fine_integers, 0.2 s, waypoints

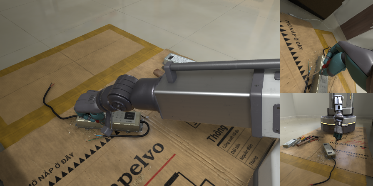R 752 213 117, 22 -16 -96, 89 44 13, 10, tips 10 13 125, 20 36 104, 6 40 104, -8 24 82, -17 29 64. Camera 325 434 655, 51 -53 -68, -72 -69 0
75188,21279,11680,15363,24192,-214,1029,968,1302,12545,1969,3648,10438,553,4014,10394,-834,2432,8183,-1661,2907,6446

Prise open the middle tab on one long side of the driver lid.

75241,20251,13257,15870,24420,1105,0,1768,4901,11845,1969,2748,9738,453,3013,9794,-834,2332,7783,-1653,2907,6432
